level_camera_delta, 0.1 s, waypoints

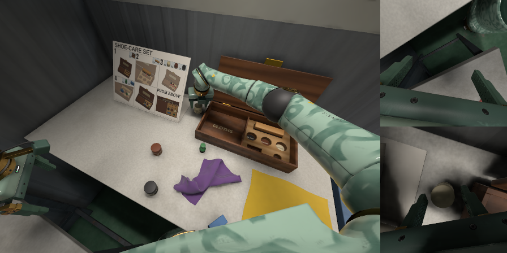R 45 505 533, -3 97 25, 100 0 10, 62. L -390 398 102, 0 100 0, 39 0 -92, 110. Base. Head -12 52. Camera 1348, 0 79 61, 100 0 0

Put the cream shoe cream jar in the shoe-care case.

R500512500500500500500 L500500500500499500500 B500500501 E505499
